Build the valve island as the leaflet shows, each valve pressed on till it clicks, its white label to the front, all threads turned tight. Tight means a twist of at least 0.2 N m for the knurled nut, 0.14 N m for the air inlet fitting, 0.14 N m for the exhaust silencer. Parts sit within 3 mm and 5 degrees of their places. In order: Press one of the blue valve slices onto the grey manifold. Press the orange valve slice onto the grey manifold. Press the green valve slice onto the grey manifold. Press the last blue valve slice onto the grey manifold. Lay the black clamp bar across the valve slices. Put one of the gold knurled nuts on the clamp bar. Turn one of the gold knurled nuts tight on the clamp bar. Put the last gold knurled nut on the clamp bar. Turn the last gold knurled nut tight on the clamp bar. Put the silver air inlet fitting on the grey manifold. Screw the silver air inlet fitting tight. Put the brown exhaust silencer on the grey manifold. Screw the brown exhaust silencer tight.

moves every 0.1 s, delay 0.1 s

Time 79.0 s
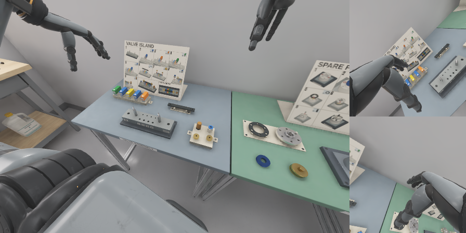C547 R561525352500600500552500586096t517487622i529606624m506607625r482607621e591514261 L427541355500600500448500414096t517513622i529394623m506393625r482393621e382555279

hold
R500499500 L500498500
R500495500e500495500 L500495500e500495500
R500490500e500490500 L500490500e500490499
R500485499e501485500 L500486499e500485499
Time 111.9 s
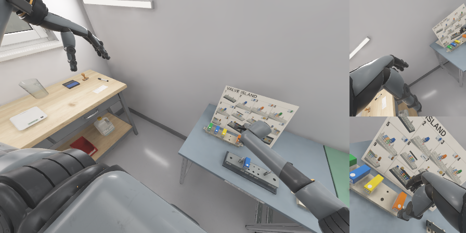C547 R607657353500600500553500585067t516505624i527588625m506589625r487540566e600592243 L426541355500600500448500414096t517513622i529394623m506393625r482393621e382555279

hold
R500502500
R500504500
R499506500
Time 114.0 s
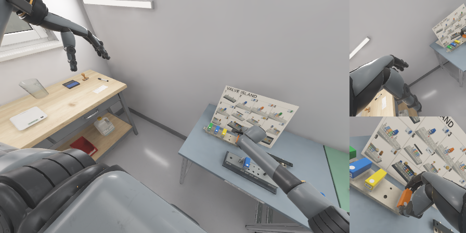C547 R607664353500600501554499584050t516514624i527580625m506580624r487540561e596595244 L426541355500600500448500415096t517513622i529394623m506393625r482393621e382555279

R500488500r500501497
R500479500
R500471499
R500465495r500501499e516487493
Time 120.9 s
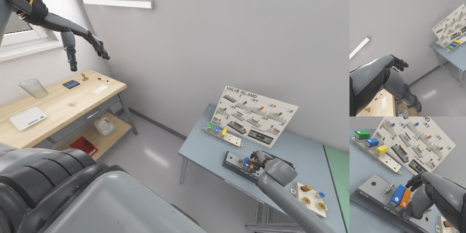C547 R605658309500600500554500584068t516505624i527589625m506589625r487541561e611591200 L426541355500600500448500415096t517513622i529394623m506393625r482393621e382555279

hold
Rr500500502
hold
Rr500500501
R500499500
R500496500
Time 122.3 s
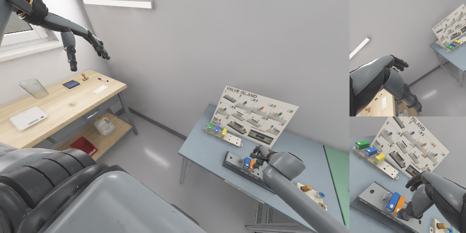C547 R603646312500600501554499584067t517505624i527588625m506589625r487540567e613587203 L426541355500600500448500415096t517513622i529394623m506393625r482393621e382555280

R477499540e489514542
R473500547e485514549
R470500551e480511553
R469499553e476507554
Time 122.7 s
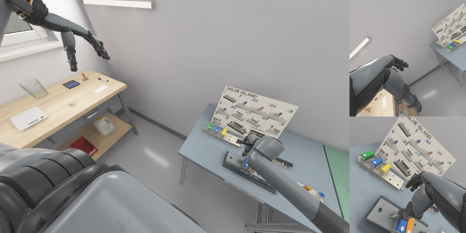C547 R594645328500600500554500584067t517505624i527588625m506589625r487540567e609592220 L426541355500600500448500414096t517513622i529394623m506393625r482393621e382555279

R469499553e473502553
R470500553e470499552
R470501552e466495550
R470504551e461492548
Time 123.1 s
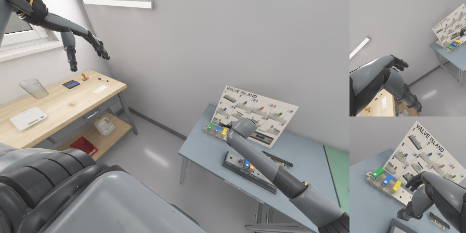C547 R581645351500600500554500584067t517505624i527588625m506589625r487540567e598593243 L426541355500600500448500414096t517513622i529394623m506393625r482393621e382555279

R472507549
R476513543
R480517535
R485519525
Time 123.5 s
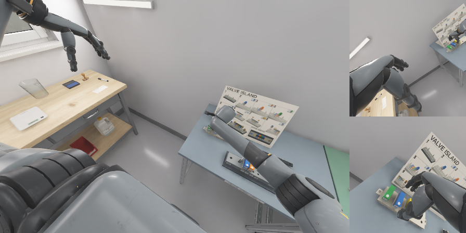C547 R570649371500600499554501584067t517505624i527588625m506589625r487540567e579589263 L426541355500600500448500414096t517513622i529394623m506393625r482393621e382555279

R491519517
R496515509
R500510503e490497504
R502506500
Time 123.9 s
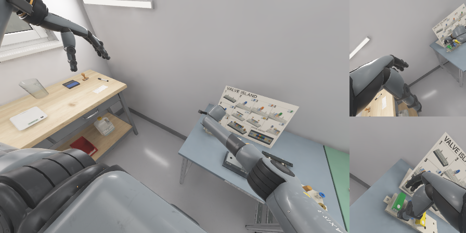C547 R565656380500600500554500584067t517505624i527588625m506589625r487540567e563586271 L427541355500600500448500414096t517513622i529394623m506393625r482393621e382555279

hold
hold
hold
R499502500
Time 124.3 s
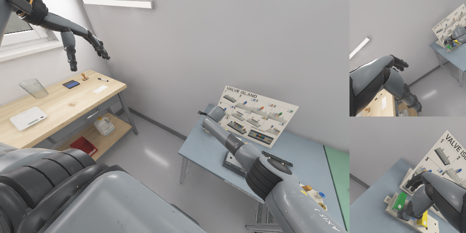C547 R565657380500600500554500584067t517505624i527588625m506589625r487540567e563585272 L426541355500600500448500415096t517513622i529394623m506393625r482393621e382555279

R499504499
R500506499e499498501
R500508499e496498502
R500509500e490498502
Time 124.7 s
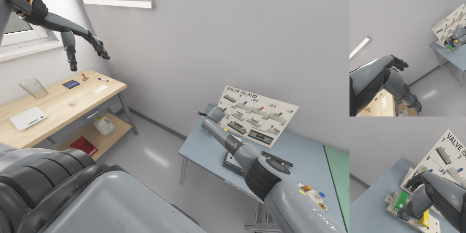C547 R565659380500600500554500584067t517505624i527588625m506589625r487540567e562585272 L427541355500600500448500415096t517513622i529394623m506393625r482393621e382555279

R499511500500499500500t500503500i500498500m500497500e485499503
R500511499t500505500i500495500m500495500e480499503
R499508500t500505500m500495500e477498503
R499505500t500505500i500495500m500495500e485497503
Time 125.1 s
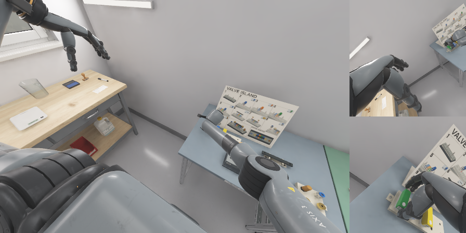C547 R565663380500600500553500585062t517507624i527586625m506586625r487540567e556585273 L426541355500600500448500415096t517513622i529394623m506393625r482393621e382555279

R500502501t500504500i500495500m500495500e496497502
R501501500t500504500i500495500m500495500e501498501
Rt500501500i500499500m500499500
Rt501515498i500494499m500494498r500500498
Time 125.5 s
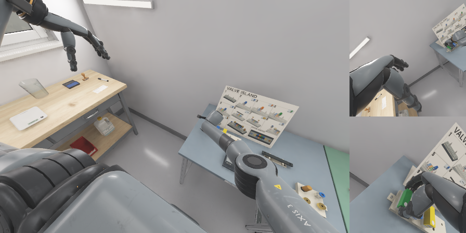C547 R565665380501600501553499585054t517511624i527581625m506581625r487540567e552584274 L426541355500600500448500415096t517513622i529394623m506393625r482393621e382555279

Rt502530494i499487498m500487496r500500497
Rt503539490i499481497m500482495r500500497
Rm500482495r500500497
Rt504539489i498478496m500479495r500500497
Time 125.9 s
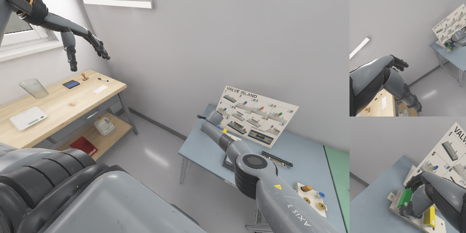C547 R565665380501600500553499585050t516514623i527580624m506581624r487540564e553584274 L427541355500600500448500415096t517513622i529394623m506393625r482393621e382555279

Rr500500497e506499500
R501498499r500500497
R501494499
R500489500i498479496r500501497
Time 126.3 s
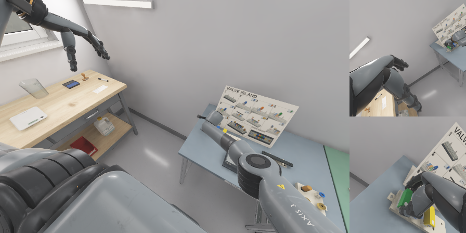C547 R565665380501600500553499585050t516514623i527580624m506580625r487540560e556583274 L427541355500600500448500415096t517513622i529394623m506393625r482393621e382555279

R500479500e526492499
R501469499
R503464496r500501499
R506463491
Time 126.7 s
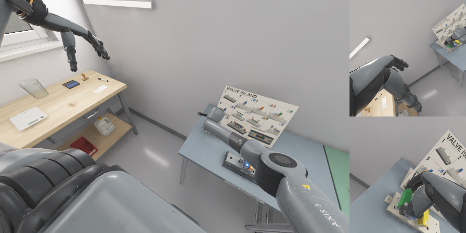C547 R565656380501600501553499585050t516514623i527580624m506580625r487541557e569580273 L427541355500600500448500415096t517513622i529394623m506393625r482393621e382555279

R512466482
R517472473
R523482462e549491473
R528491454e549492465
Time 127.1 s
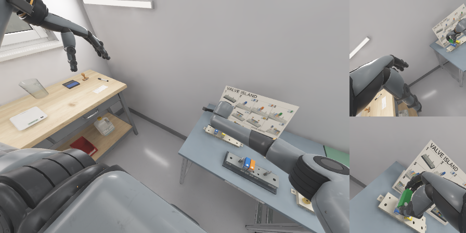C547 R569642372501600501553499585050t516514623i527580624m506580625r487542557e587574267 L426541355500600500448500415096t517513622i529394623m506393625r482393621e382556279

R532498448e547494457
R534501446e542494453
R535502445e537493450
R534502444t506540488r500501499e532491449
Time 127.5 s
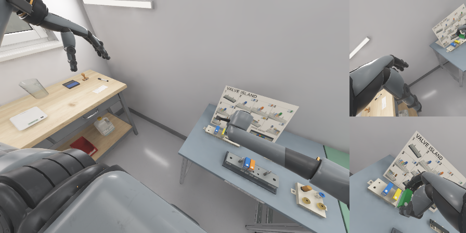C547 R582639352501600502553498585050t516514624i527580624m506580625r487542557e607571249 L426541355500600500448500415096t517513622i529394623m506393625r482393621e382555279

R534501444e528488446
R534501445e522486447
R533502446e517483447
R531502449e512482450
